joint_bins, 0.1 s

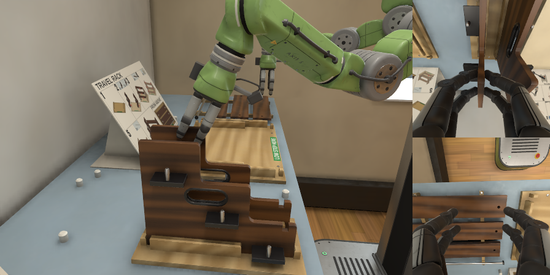R joints 30 -24 78 49 134 129 13, 423 -397 133, 0 0 -100, 0 100 0, 82, tips 18 -49 147, 18 49 147, -18 49 147, -18 -49 147. L joints 26 15 35 70 149 121 26, 617 407 227, 42 0 -91, 0 100 0, 5, tips 18 10 147, 18 -11 147, -18 -11 147, -18 10 147. Torso joints 746. Base. Camera 515 979 458, 11 -92 -38, -99 -12 0

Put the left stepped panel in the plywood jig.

128 128 128 128 128 128 128 166 128 128 128 128 128 128 128 128 128 128 128 128 128 128 128 128 128 128 128 0 128 125 125 128 132 124 128 132 124 128 124 124 128 128 128 128
